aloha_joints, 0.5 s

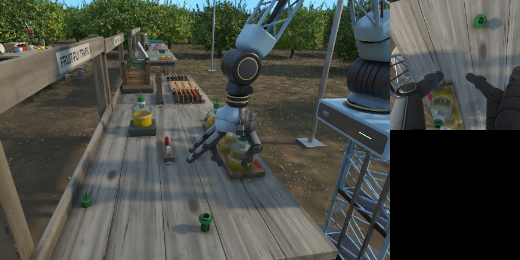R joints -20 26 -6 123 5 32 22, 576 139 145, 0 -1 -100, 98 -20 0, 51, tips 0 -38 176, 30 125 157, 0 36 178, -30 125 157. Torso joints 544. Base. Camera 757 779 518, -10 -92 -39, -100 10 1
[-0.354, 0.459, -0.104, 2.139, 0.079, 0.551, 0.391, 0.34, 0.000, -0.038, 0.176, 0.030, 0.125, 0.157, 0.000, 0.036, 0.178, -0.030, 0.125, 0.157, 0.544, 0.000, 0.000, 0.000]

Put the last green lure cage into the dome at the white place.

[-0.442, 0.631, -0.088, 1.906, 0.094, 0.607, 0.490, 0.34, 0.000, -0.038, 0.176, 0.030, 0.124, 0.157, 0.000, 0.036, 0.178, -0.030, 0.124, 0.157, 0.544, 0.000, 0.000, 0.000]
